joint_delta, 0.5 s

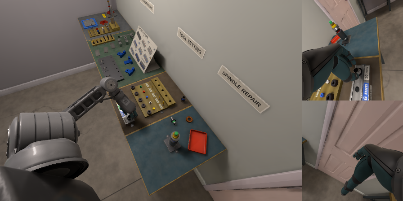R joints -1 70 49 136 85 -107 31, 344 -400 484, 0 0 -100, 100 0 0, 96, tips 15 -12 123, 21 106 124, 4 106 125, -13 107 122. L joints -37 25 41 114 77 -88 -80, 248 458 73, 0 0 -100, -52 85 0, 29, tips 15 -25 125, 23 -68 126, 6 -68 126, -10 -42 58. Torso joints 691. Base. Head 63 56. Camera 192 64 785, 25 50 -83, 89 -45 0

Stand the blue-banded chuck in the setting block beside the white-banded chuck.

L581485461520390577736502t500501500i500499500m500499500r500502507 B500500500
